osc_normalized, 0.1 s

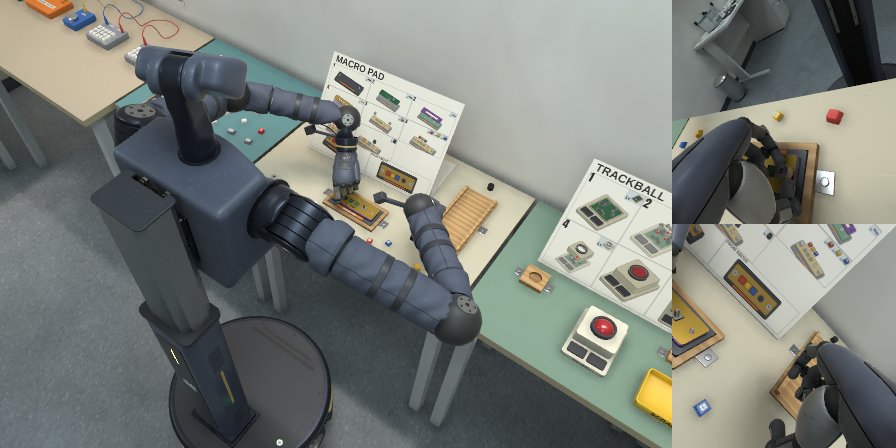R 443 -297 71, 0 0 -100, 97 22 0, 32, tips 15 14 108, 16 79 109, 6 43 74, -10 40 66, -21 39 59. L 451 -37 18, 0 1 -100, 83 56 1, 9, tips 18 -30 107, 18 -63 108, 6 -45 63, -10 -43 56, -22 -42 51. Base. Camera -413 -671 1236, 50 37 -78, 59 -80 -1

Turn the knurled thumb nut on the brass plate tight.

[0.000, 0.000, 0.000, 0.000, 0.000, 0.000, 0.34, 0.000, 0.000, 0.000, 0.000, 0.000, 0.000, 0.000, 0.000, 0.000, 0.000, 0.000, 0.000, 0.000, 0.000, 0.000, 0.004, 0.003, 0.001, -0.002, 0.005, 0.310, 0.82, -0.003, -0.004, -0.008, 0.000, 0.000, 0.000, 0.000, 0.003, 0.016, 0.001, 0.001, 0.013, -0.003, 0.002, 0.008, 0.000, 0.000, 0.000]
